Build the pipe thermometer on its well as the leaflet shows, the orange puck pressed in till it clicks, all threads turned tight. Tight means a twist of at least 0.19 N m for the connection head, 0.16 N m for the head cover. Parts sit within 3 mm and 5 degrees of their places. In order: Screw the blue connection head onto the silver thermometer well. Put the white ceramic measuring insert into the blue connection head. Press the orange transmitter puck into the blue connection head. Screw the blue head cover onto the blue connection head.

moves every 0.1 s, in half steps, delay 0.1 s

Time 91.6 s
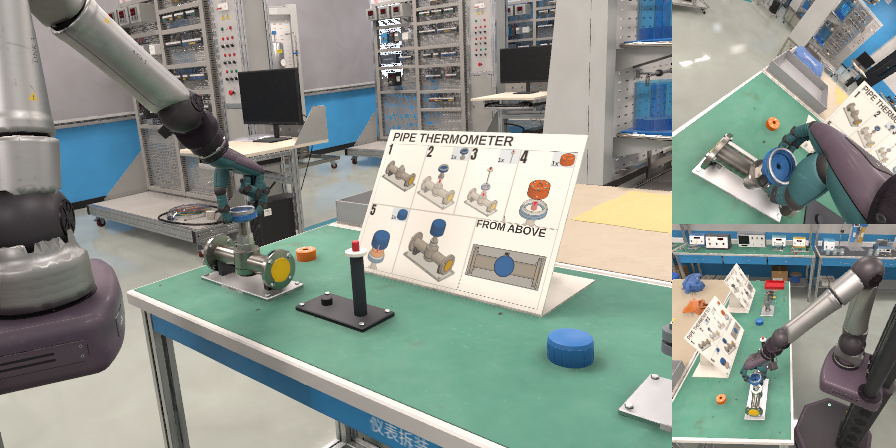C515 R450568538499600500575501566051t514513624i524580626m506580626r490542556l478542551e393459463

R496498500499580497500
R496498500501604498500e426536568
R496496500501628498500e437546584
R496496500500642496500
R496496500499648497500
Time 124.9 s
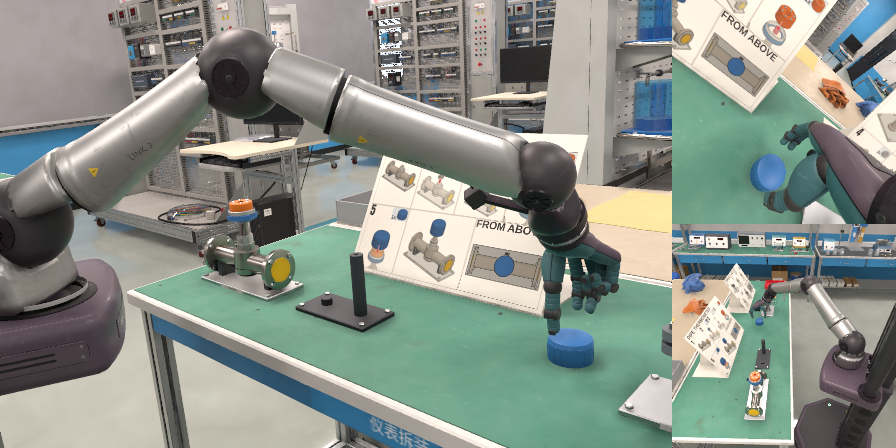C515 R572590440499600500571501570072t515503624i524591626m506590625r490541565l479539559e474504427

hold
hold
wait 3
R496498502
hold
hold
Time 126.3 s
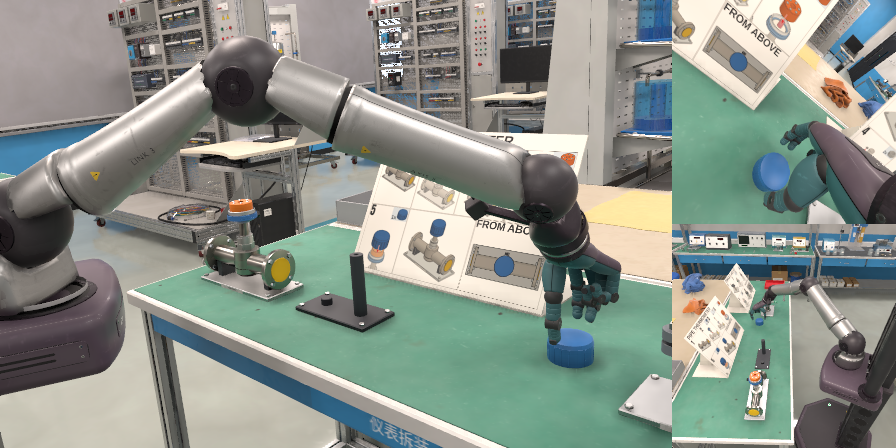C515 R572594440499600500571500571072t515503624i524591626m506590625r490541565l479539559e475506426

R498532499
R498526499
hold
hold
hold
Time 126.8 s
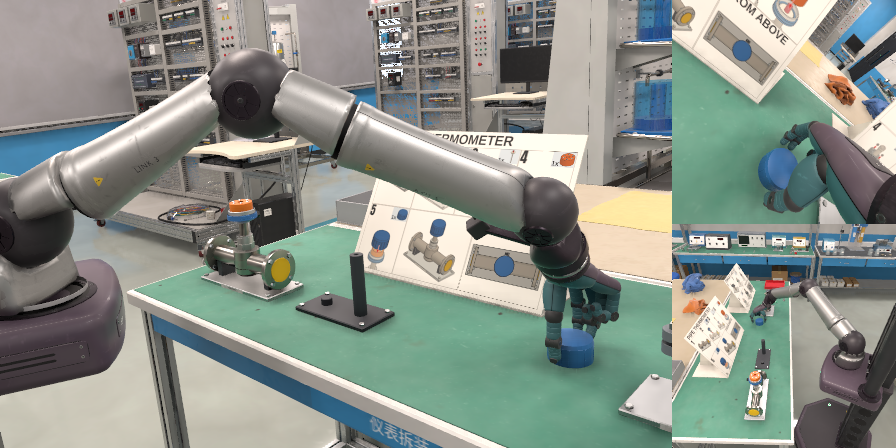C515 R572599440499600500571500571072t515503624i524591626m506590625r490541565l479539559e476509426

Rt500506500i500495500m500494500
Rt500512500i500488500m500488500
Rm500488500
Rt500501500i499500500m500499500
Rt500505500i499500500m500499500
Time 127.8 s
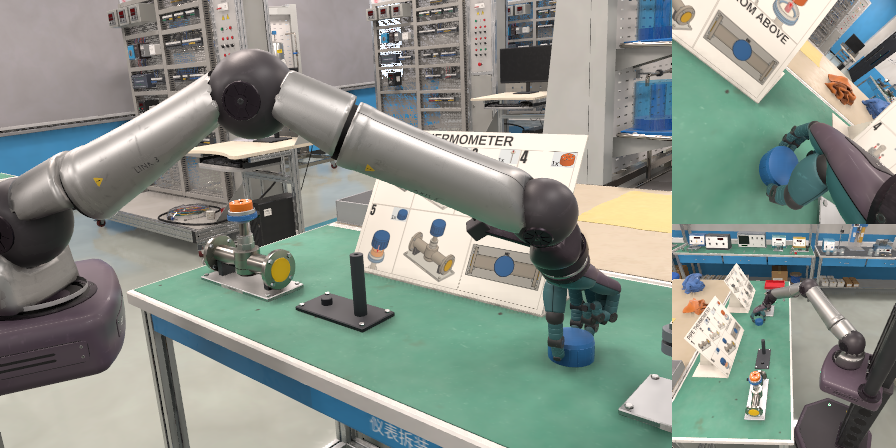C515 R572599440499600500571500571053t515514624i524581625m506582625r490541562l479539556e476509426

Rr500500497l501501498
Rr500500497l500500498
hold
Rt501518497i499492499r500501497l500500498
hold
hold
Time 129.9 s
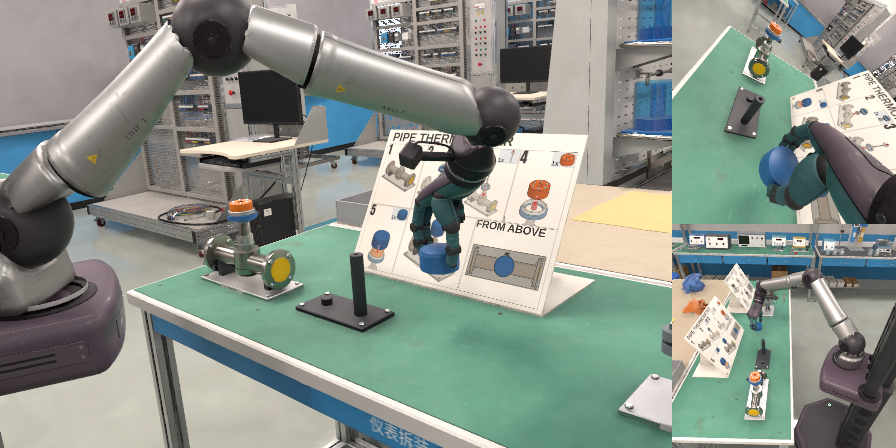C515 R529573474500600500450500587053t515513624i524580625m506581625r490542556l478541551e466490435

R383456593500408500500
R381456592499408502500
R381454592499408502500
R382454590499408502500
R382456590501408503500
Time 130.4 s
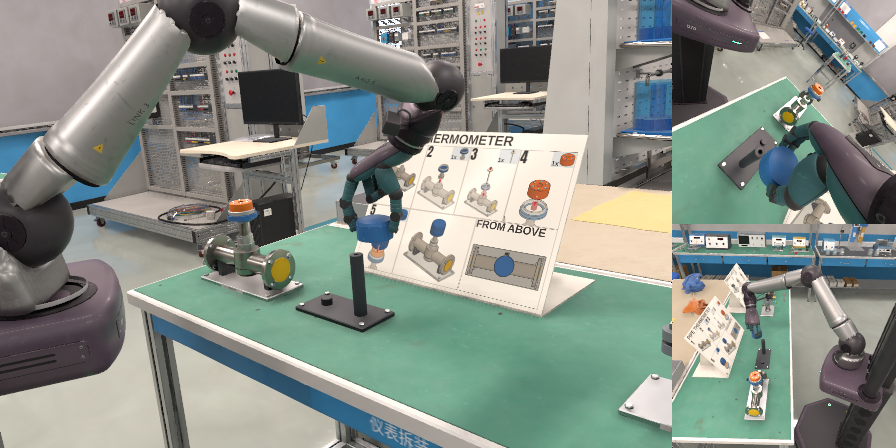C515 R507564493501600500409501541053t516513624i524581625m506581625r490543556l478542551e460483446

R384456591501408503500
R383456588499410502500e467480569
R385454589500410500500
R383456588500410500500
R383458588500408500500
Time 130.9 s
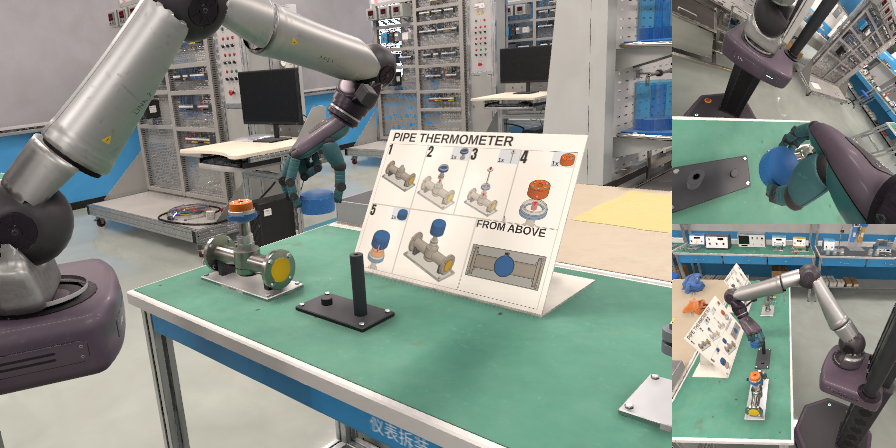C515 R484556511500600500402500479053t516513624i524581625m506581625r490543556l478542551e454479458

R383458588499410502500
R383460588499410502500
R386464587500412500500
R392474582500416500500
R400484575500424500500
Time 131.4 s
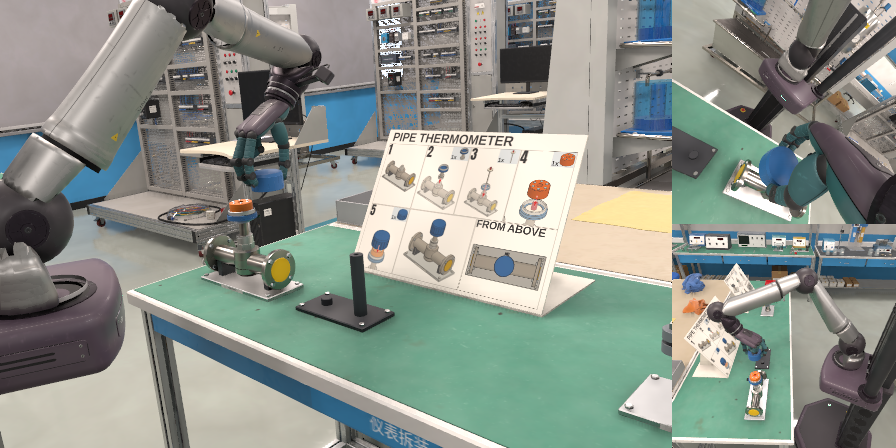C515 R461549529500600500433500426053t516513624i524581625m506581625r490543556l478542551e447479472

R420504559500436500500
R439522543500448500500
R461530525500462500500
R478532513502476501500
R491524504
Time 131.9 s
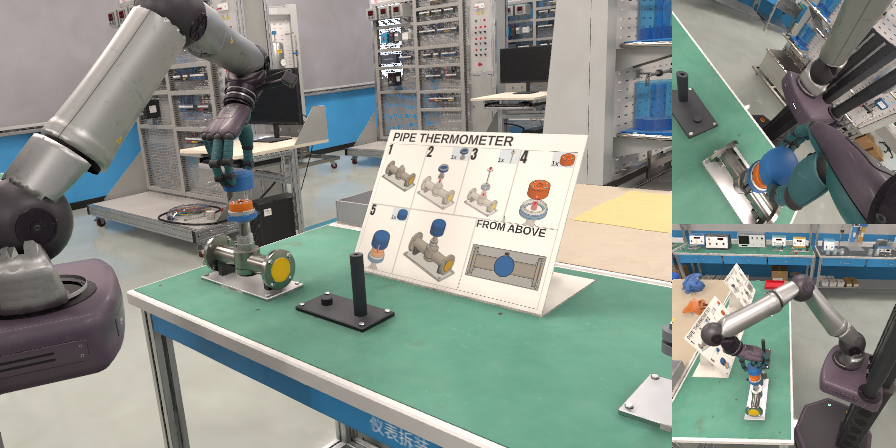C515 R450552538500600499462500407053t516513624i524581625m506581625r490543556l478542551e443481481

R497514501
R499506497500498500500
R499502497
hold
Rt500518497
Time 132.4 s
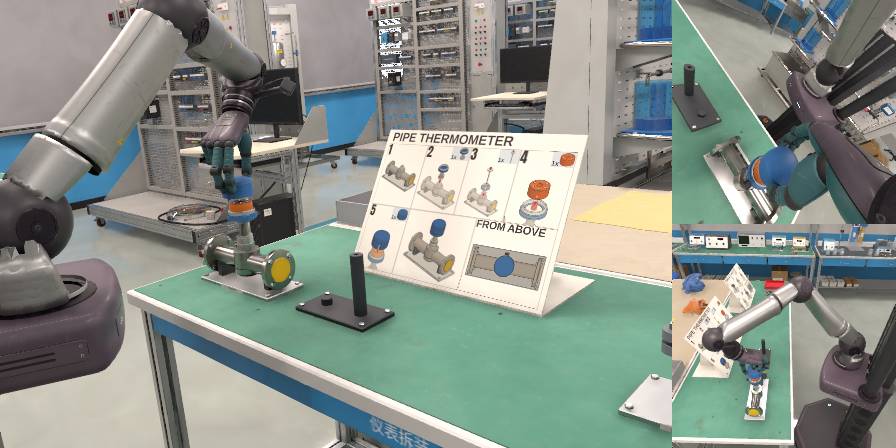C515 R449554539500600500465500406053t516513624i524581625m506581625r490543556l478542551e444482482

hold
hold
hold
hold
R499498495
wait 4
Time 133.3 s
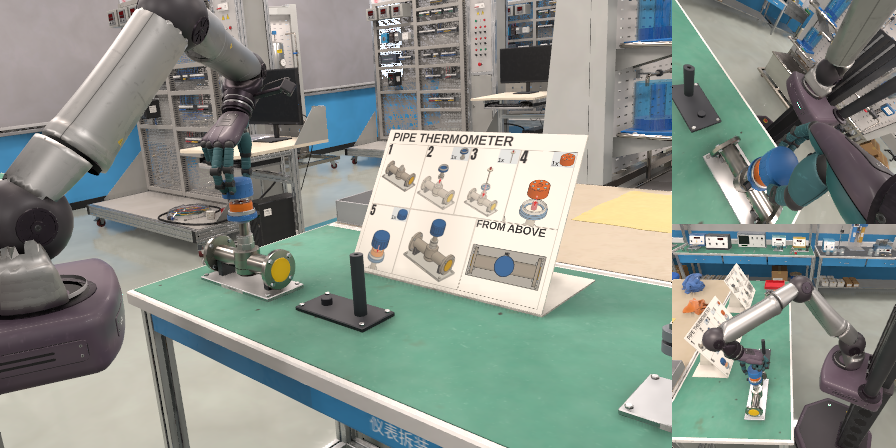C515 R449554538500600500465500406053t515513624i524581625m506581625r490543556l478542551e444482481

R499500497
R500502496
R501506494
R501508494
R500510496
R499512497
R498512499
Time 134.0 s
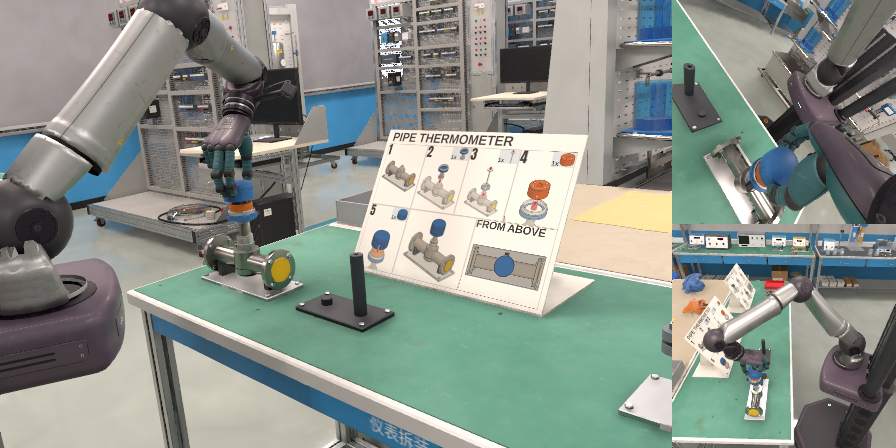C515 R450556538500600500465500406053t515513624i524581625m506581625r490543556l478542551e444482481

R498512496
R498512496
R498512496
R499512497
R499512497
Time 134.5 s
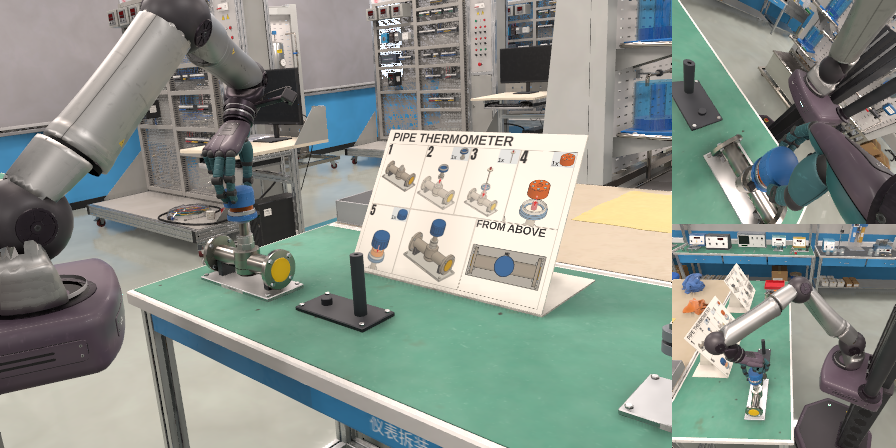C515 R450559538500600500465500406053t515513624i524581625m506581625r490543556l478542551e445483482

R499510497
R499510497
R499510497
R498512499
R498510499
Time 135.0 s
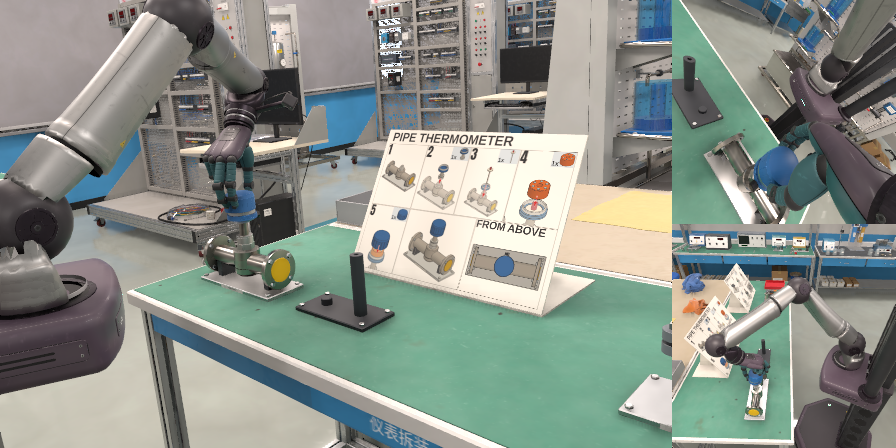C515 R450561538500600500465500406053t515513624i524581625m506581625r490543556l478542551e445484482

hold
R499498497
hold
hold
hold
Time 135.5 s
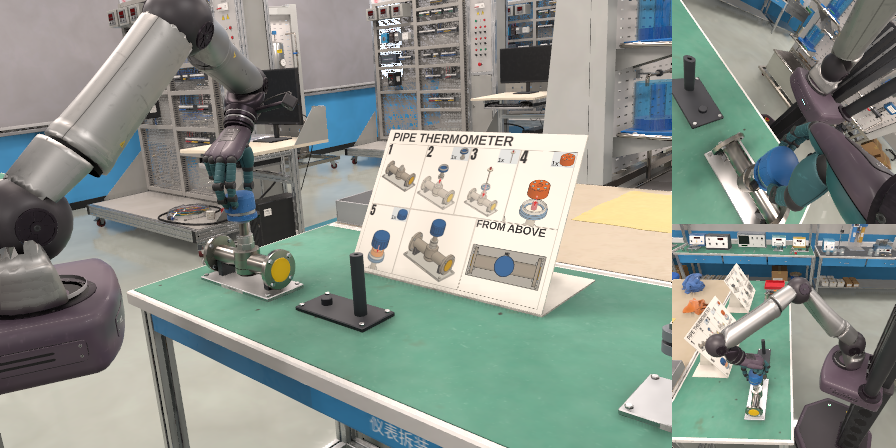C515 R450561538500600500465500406053t515513624i524581625m506581625r490543556l478542551e445484482

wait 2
R497500501500506500500
R498500503500518500500
R498500503500556500500
R499500502500598500500
R500500500500630500500
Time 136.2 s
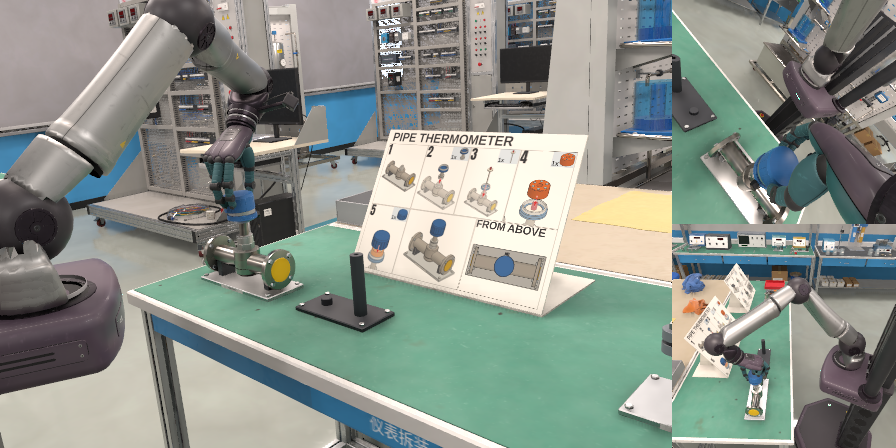C515 R449561539500600500444500417053t515513624i524581625m506581625r490543556l478542551e446484481

R499500497500644500500
R497500498502650501500
R497498498502652501500
R497498498502652501500
R497498498502652501500e440430417
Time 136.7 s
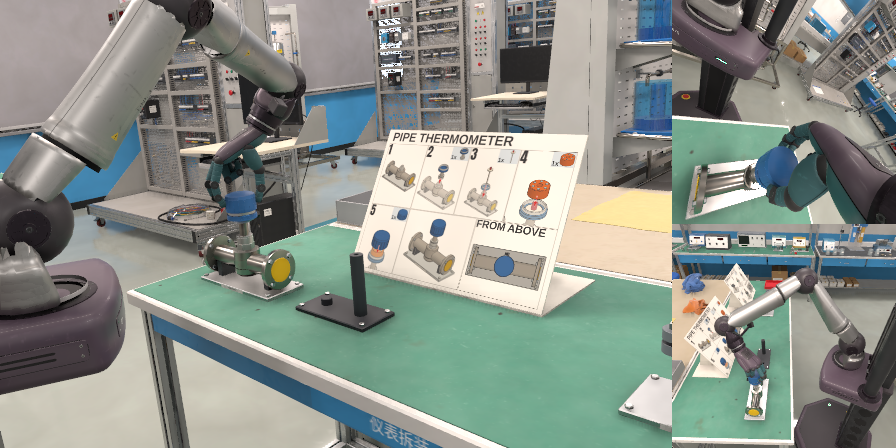C515 R450562538501600500400501504053t516512624i524580625m506580625r490543556l478542551e446476467

R498498499502652501500
R498498499502652501500
R498498499502650501500
R499498497501648498500
R498498496501636498500
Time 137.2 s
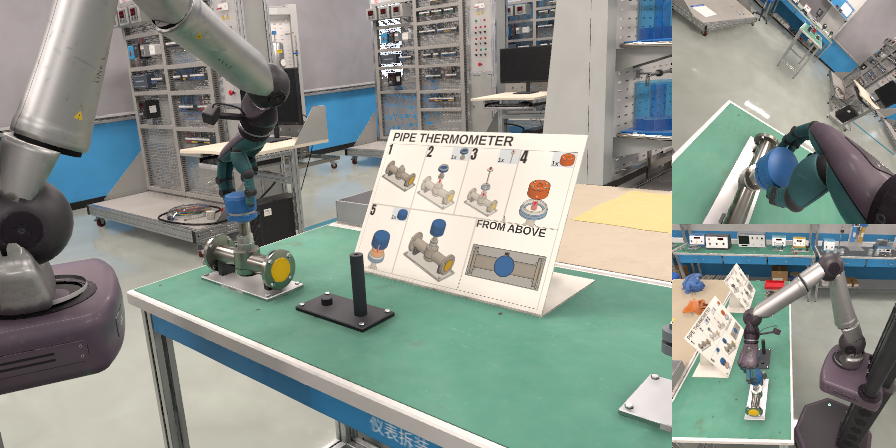C515 R450562539499600499452501588053t515511624i524579625m506579625r490543556l478542551e428462453

R498498496501624498500
R498500496501608498500
R498498496501590498500t504520498i498494500m501492499
R498498496501574498500
R497498498501564498500
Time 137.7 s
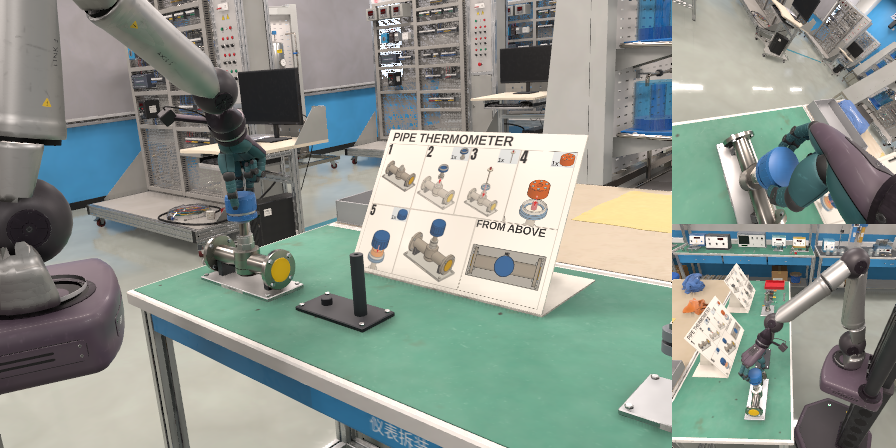C515 R450562538499600499524501597053t515513624i523580625m507581625r490543556l478542551e411457450

R497500498501560498500
R496500500499558497500
R496500500499558497500
R496500500498558499500
R497500498498560499500
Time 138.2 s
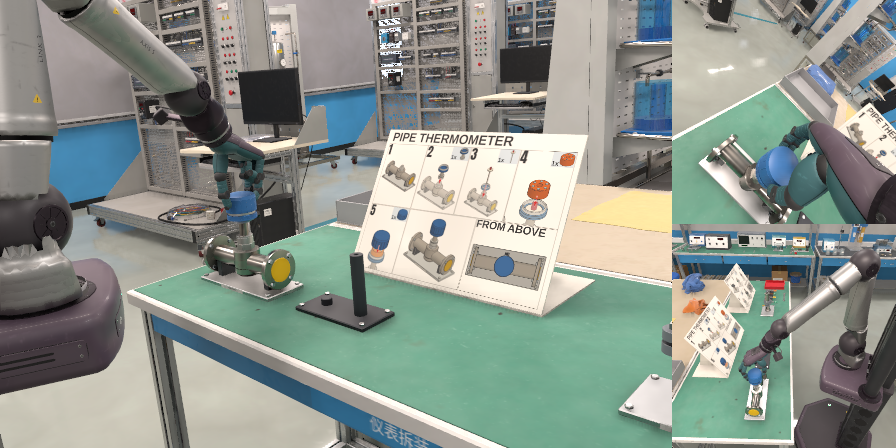C515 R450562538499600500561501580053t514513624i523581626m507581625r490543556l478542551e402457452

R498500499499560497500
R498500499499564497500t504517498i499491499m500489498
R498500499499586497500
R498500499498610499500
R498498499498632499500e462526597
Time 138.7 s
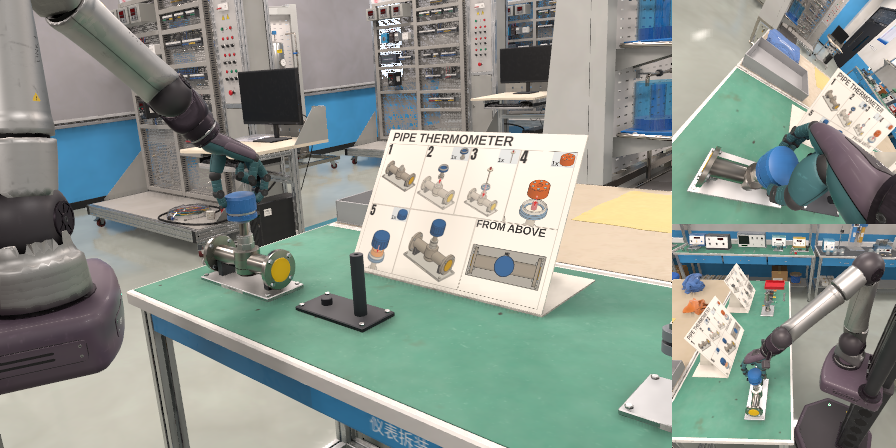C515 R450562538499600501592501539053t515513624i523581625m507581625r490543556l478542551e397458459

R498498499497644498500
R497498498497648498500
R496498500497650498500
R497500498498650499500
R496500500497650501500
